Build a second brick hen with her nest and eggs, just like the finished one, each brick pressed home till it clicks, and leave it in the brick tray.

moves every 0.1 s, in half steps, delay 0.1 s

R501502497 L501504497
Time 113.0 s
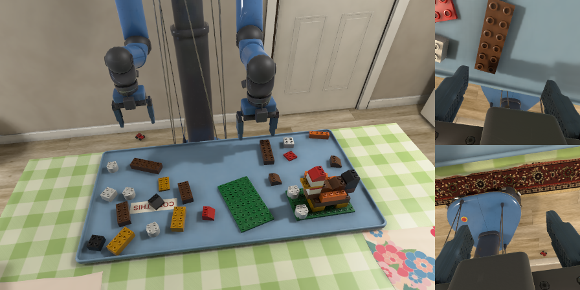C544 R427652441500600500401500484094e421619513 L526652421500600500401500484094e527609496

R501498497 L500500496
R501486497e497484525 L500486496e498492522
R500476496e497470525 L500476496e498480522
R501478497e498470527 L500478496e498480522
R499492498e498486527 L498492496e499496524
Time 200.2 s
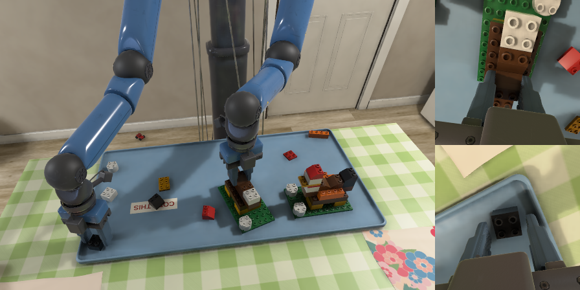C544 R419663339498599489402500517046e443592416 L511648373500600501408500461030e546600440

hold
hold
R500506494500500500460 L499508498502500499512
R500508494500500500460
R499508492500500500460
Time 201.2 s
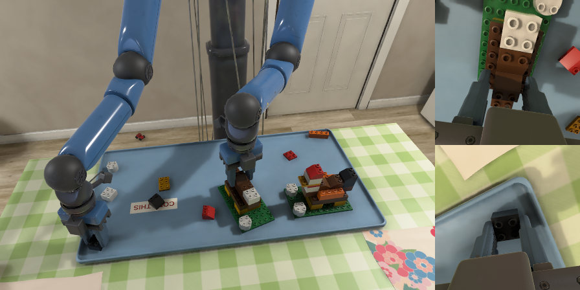C544 R420663338498599489402500517030e443593416 L511648373500600502408500461042e546600439

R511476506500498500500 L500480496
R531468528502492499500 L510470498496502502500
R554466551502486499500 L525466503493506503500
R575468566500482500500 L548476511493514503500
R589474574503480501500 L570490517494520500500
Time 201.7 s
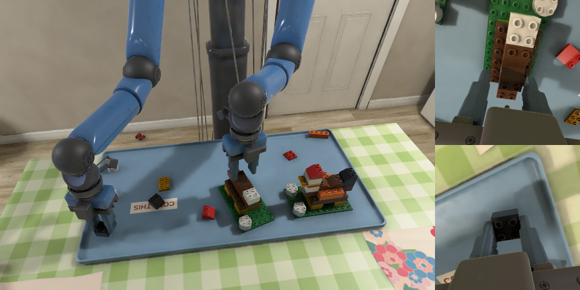C544 R428654347499599489400500510031e449603430 L515641374498600498407498464042e549603443

R597478572503480501500 L584504519496524500500
R601482566502480499500 L586514519497524499500
R604488559502478499500 L585520517499524498500
R606490553502478499500 L585524517500524496536
R610490547501478497500 L583526518500524496500
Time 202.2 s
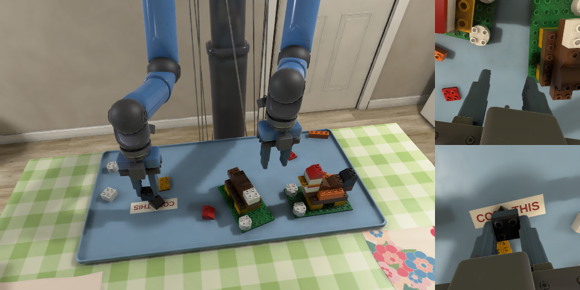C544 R456647367500599489400499490030e459610448 L538642380497600495401497487042e559609454

R615492543501478497500 L581530518500524496500
R617494536502478499500 L576532516503522497500
R618496529502478499500 L571534514506520498500
R614498520501480497500 L561536512506516498500
R605500513501482497500 L551534509506514498500
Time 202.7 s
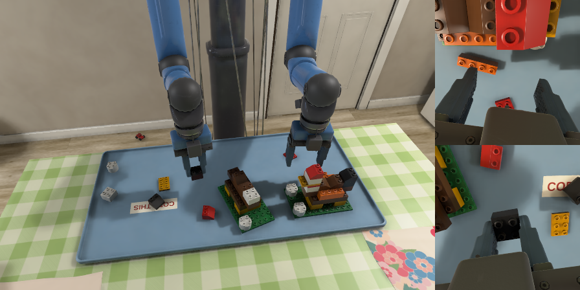C544 R487644379502599490405499470030e465611453 L559649386499600498400499508078e565611461

R587502507501486497500 L537532506504512498500
R569504504499488498500 L528532504502508499500
R546510501500492500500 L516528502
R525516498500496500500 L506520500
R512514497 L503514497
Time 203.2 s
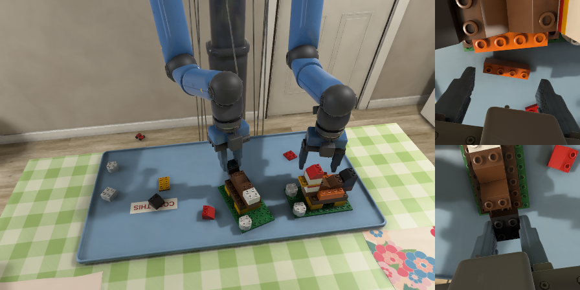C544 R506644381504599490408500460030e469610451 L567657388499600500401499515078e566611463

hold
hold
hold
L499506498499502498500
R502504495 L500508500
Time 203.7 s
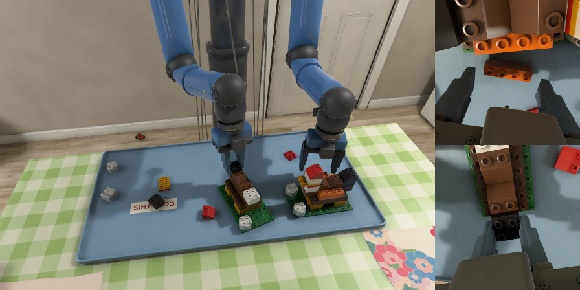C544 R507645381504599490409500459030e469610451 L568658388500600500401500516078e566611464

R502506495 L499514498
R502510495 L501518497
R502512495 L501520497
R502512495 L500520496
R500512496 L498520496
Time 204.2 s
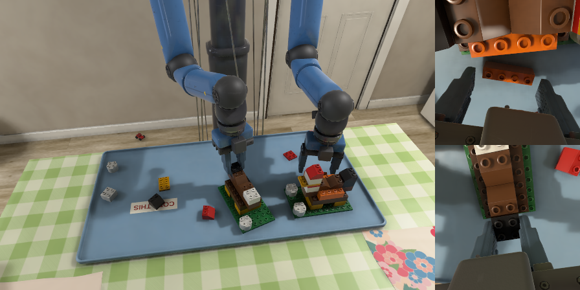C544 R507646381504599490409500460030e470610451 L568661389500600500401500516078e566612464

R498516496 L498518496
R499524498 L500516496
R501532497 L500514496
R501528497
R501526497
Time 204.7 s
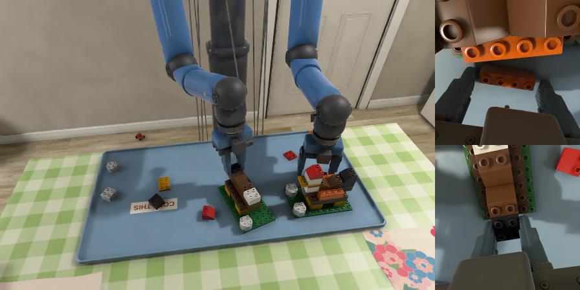C544 R507647381504599489409500460030e469610451 L567664389500600500401500516078e566612465

R500516496
R500508496
R501506497
R499506498
hold
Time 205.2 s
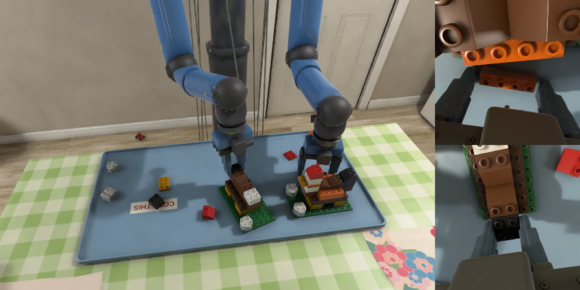C544 R507647381504599490409500460030e469610451 L568664389500600500401500516078e566612465

hold
hold
hold
R501506497502500499512 L500506496500500500460
L500504496500500500460
L500504496502500499460
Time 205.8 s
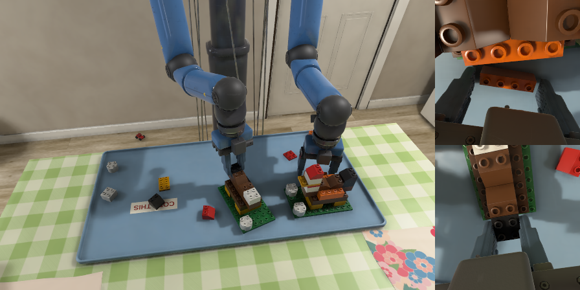C544 R507647381505599490409500459030e469610451 L568664389500600500401500516078e566612465

hold
hold
L501504497500500500460
L501504497500500500490
L501506497500500500490
R500498496 L498502496500500500490
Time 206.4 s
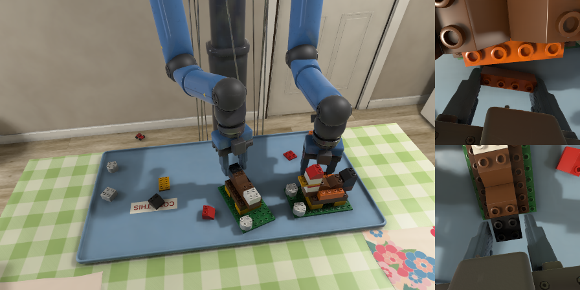C544 R507647381505599490409500459042e469610451 L568664389501600500401501516062e566612464

R500482496 L498494496
R493470499498498501500 L495484498500502500500
R465468504494486500500 L482478503500508500500
R434474512494474500500 L466476507500516500500
R410486518494468502500 L452476509500524500500
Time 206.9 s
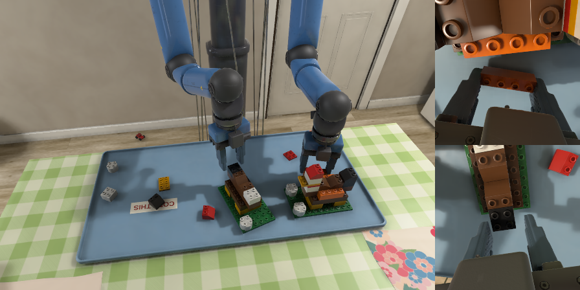C544 R502640382505599488412499453042e466611454 L565659389501600500402501520062e566612465

R397498519498464505500 L441478509501528502500
R394508520499460509500 L437480504503532501500
R395512519502460510500 L436484498502536499500
R397516517502462510500 L436488492500536500500
R397518517502462510504 L436492485501536502500
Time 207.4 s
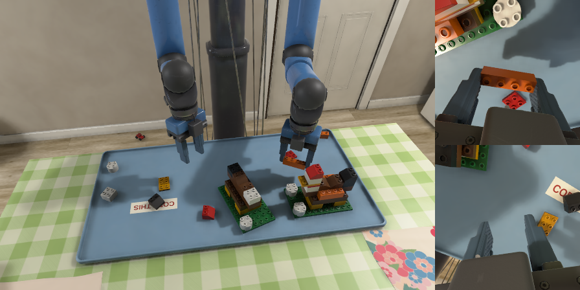C544 R473640388505599488434494425042e459613465 L548652391501600500413501549062e562611464

R395520519502460510500 L439492478501538502500
R395522519504460509500 L441492472501538502500
R395524519504462509500 L442494465500536500500
R395528519506462508500 L446496459500536500500
R397530517507460506500 L452498457500532500500
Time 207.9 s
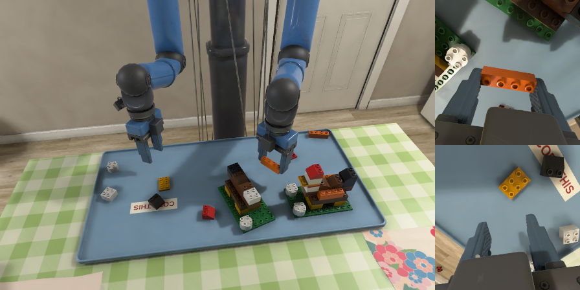C544 R444644394501600491467492406046e458613469 L532649385501600500436500576062e556608453

R398530516507462506500 L458500457501528502500
R405534517509466505500 L467502457501526502500
R417534515508470503500 L473502461498522501500
R433534510507474501500 L478504468498516501500
R451534507504482500500 L486508476500512500500
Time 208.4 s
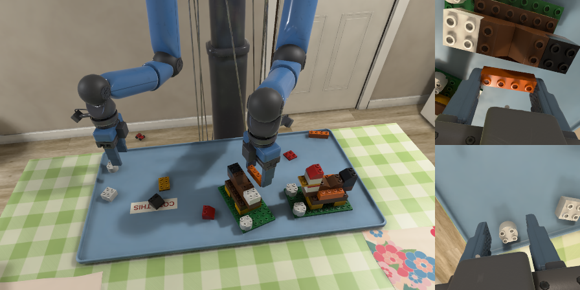C544 R418652399500600498500498400046e455613465 L522648374500600500456500590062e551603443

R468530502503490501500 L491512484
R483524501503494501500 L496514491500502500500
L500512494
R498506496
L501504497
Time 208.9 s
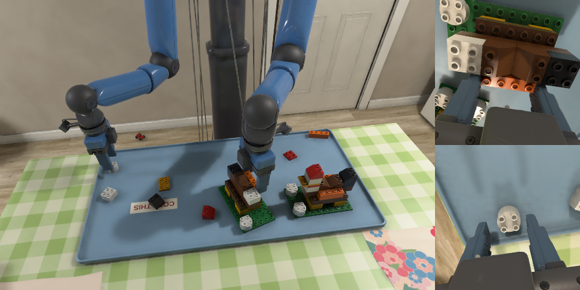C544 R412657401500600501508501400046e454613464 L520650372500600500461500592062e550602442

hold
L498504496
R500506496498500501500 L497506497
R500510494 L497508497
R500514496 L498508496
